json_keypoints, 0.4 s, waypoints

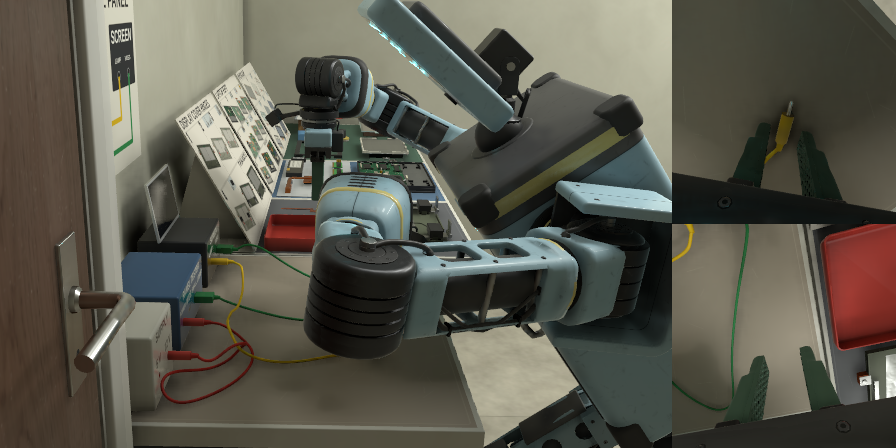R 424 -258 949, 0 0 -100, -1 -100 0, 32. L 344 111 826, 0 1 -100, -42 91 0, 28. Base. Camera 414 1058 1289, -2 -96 -29, -100 1 2
{"right": {"points": [423.9, -257.9, 1068.7, 424.5, -232.0, 948.7, 424.2, -283.6, 948.7]}, "left": {"points": [343.6, 110.5, 946.3, 334.0, 132.7, 826.4, 353.9, 89.6, 826.2]}, "base": [0.0, 0.0, 0.000]}

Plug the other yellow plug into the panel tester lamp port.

{"left": {"points": [343.7, 110.4, 933.5, 334.1, 132.6, 813.6, 354.0, 89.4, 813.4]}}
